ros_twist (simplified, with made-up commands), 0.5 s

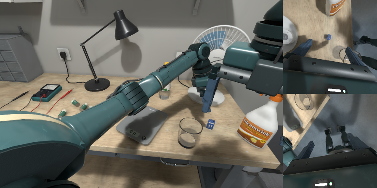R 350 43 319, 0 0 -100, 0 -100 0, 110. L 640 156 144, 10 -38 -92, -97 -26 1, 110. Camera 97 58 494, 63 54 -55, 65 -76 0

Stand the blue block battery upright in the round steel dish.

right_twist: {linear: {x: 0.000, y: 0.000, z: 0.000}, angular: {x: 0.00, y: 0.00, z: 0.00}}
right_gripper: {position: 0.110}
left_twist: {linear: {x: 0.015, y: -0.045, z: -0.134}, angular: {x: 0.00, y: 0.00, z: 0.06}}
left_gripper: {position: 0.051}
